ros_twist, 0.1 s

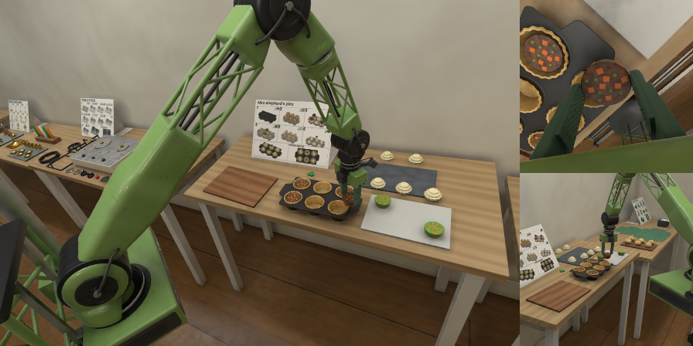R 828 -12 96, 1 0 -100, -9 -100 0, 56. Base. Camera 264 -588 822, 32 75 -58, 85 -50 -18

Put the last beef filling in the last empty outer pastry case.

twist: {linear: {x: -0.080, y: 0.097, z: -0.045}, angular: {x: 0.00, y: 0.00, z: 0.00}}
gripper: {position: 0.046}
cmd_vel: {linear: {x: 0.000, y: 0.000}, angular: {z: 0.00}}
